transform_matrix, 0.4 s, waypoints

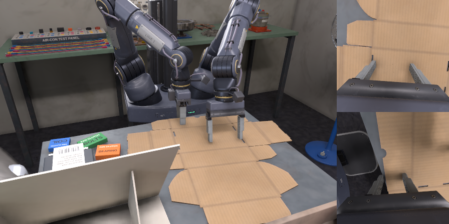R 401 -54 14, 6 0 -100, 100 -7 6, 50. L 560 51 17, 27 -2 -96, -7 -100 0, 90. Base. Camera 1225 -289 495, -86 20 -47, 23 97 -1
right matrix: 0.071 0.996 0.062 0.401 0.997 -0.071 0.001 -0.054 0.005 0.062 -0.998 0.014; gripper: 0.050
left matrix: 0.960 -0.070 0.272 0.560 -0.068 -0.998 -0.019 0.051 0.272 0.000 -0.962 0.017; gripper: 0.090
base: 0.000 0.000 0.000

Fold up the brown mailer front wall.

right matrix: 0.071 0.995 0.066 0.413 0.997 -0.071 0.001 -0.054 0.005 0.066 -0.998 0.014
left matrix: 0.965 -0.071 0.254 0.559 -0.068 -0.998 -0.018 0.051 0.255 0.000 -0.967 -0.001
